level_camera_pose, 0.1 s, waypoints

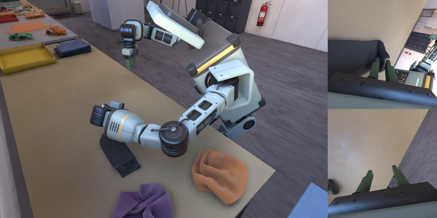R -194 492 1054, -1 100 0, 29 1 96, 54. L -189 589 722, 28 57 77, 19 -82 54, 16. Base. Camera 626, 0 61 79, 100 0 0
R451623514499600500529501596054 L453647430528557577519418554016 B500500500

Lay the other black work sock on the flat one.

R451623514500600500529500596054 L453646430528557577519418554020
